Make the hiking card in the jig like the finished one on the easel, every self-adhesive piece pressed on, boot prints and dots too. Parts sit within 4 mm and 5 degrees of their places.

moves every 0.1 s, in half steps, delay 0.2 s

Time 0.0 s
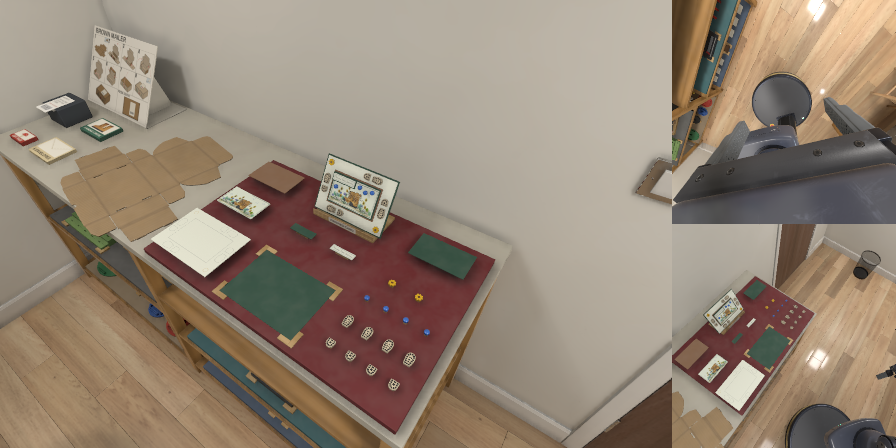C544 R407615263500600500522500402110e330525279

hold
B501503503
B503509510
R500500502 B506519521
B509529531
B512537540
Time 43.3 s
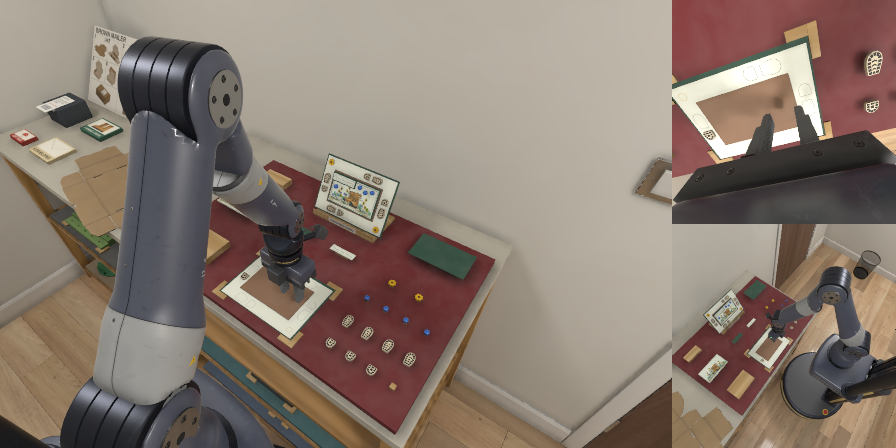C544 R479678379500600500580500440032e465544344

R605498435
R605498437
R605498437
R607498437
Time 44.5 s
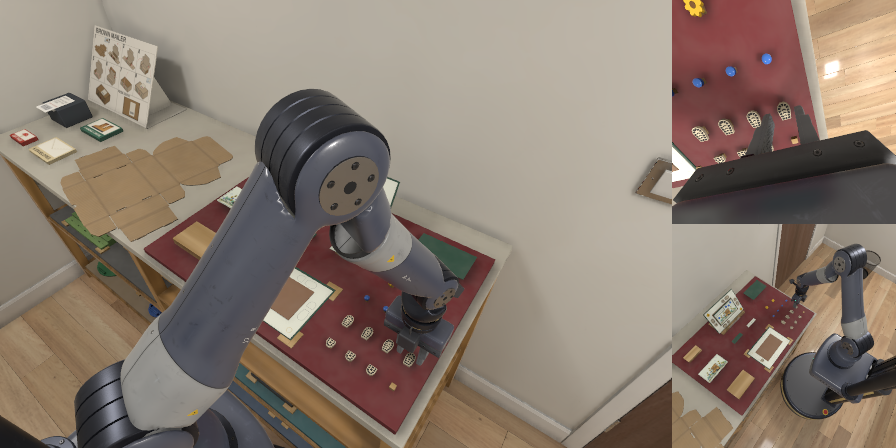C544 R537680345500600500580500440032e498550323

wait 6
R498500500
hold
hold
hold
R498508498
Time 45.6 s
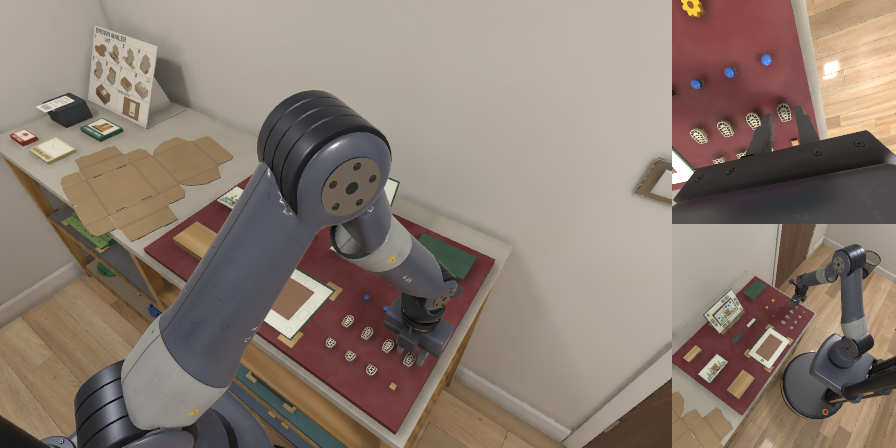C544 R537681345501600500580500440032e498550323

R498514498
R498514498
R498510498
R498508498
R500504500
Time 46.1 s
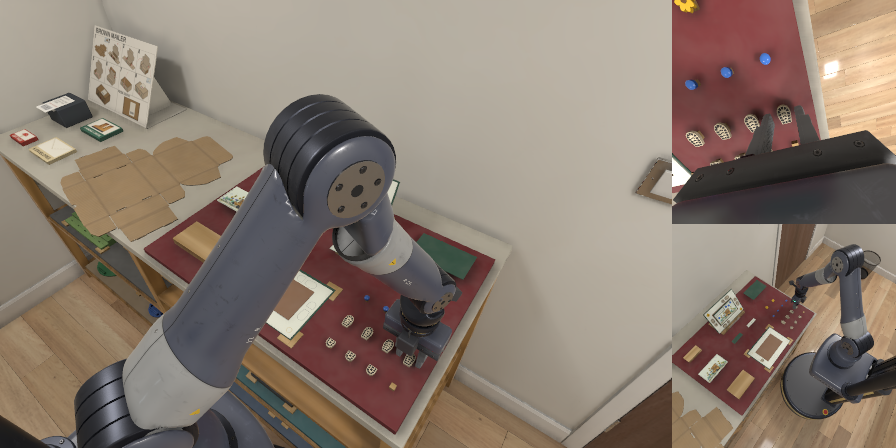C544 R537683345500600500580500440032e499551324

R500502500
hold
hold
R500498498500498500483
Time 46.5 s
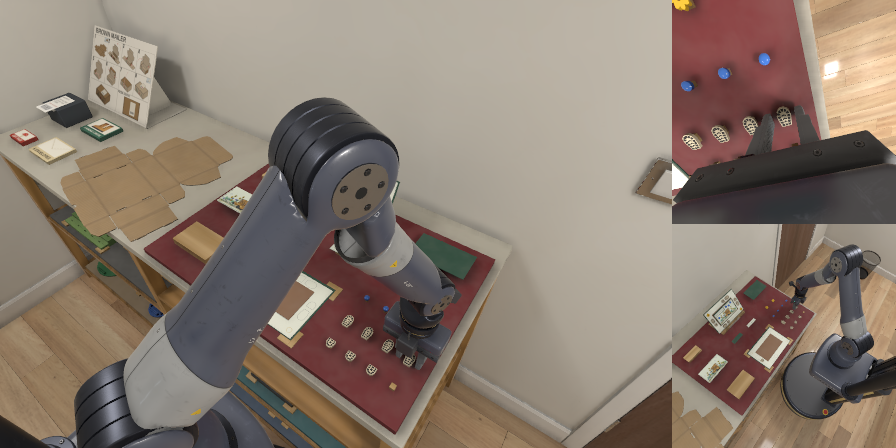C544 R537685345501600500580500440032e500552324

hold
hold
hold
hold
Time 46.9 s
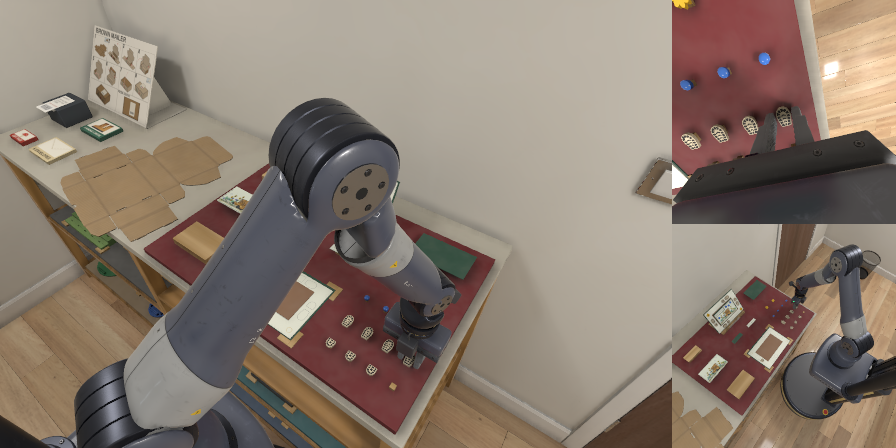C544 R537685344500600500581500441019e500552324

hold
R498488500502500500495
R492478503
R469476518
R443478538
R418486558
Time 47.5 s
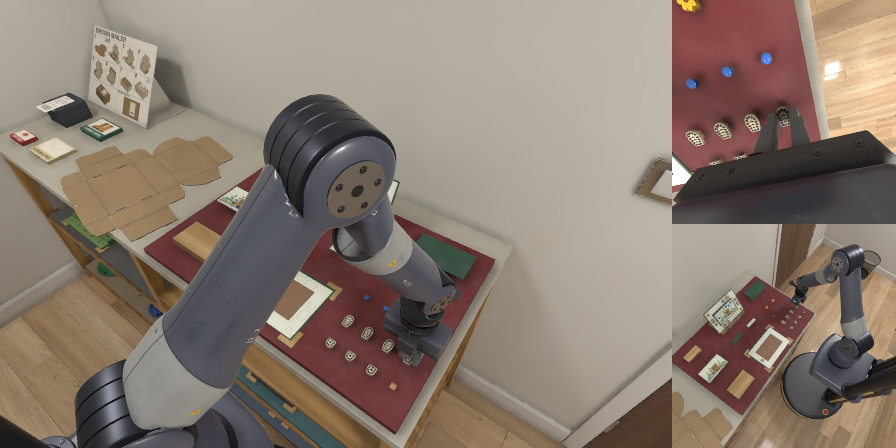C544 R536682345500600501581500441018e499551324

R401494569
R392498575
R394498575
R395498573
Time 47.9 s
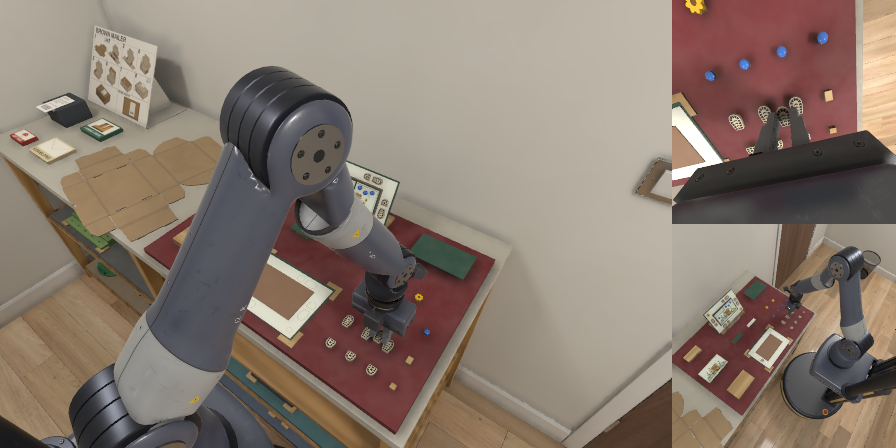C544 R520679357501600500581500441018e488546330

R395498573
R393498573
R395498573
R394498575
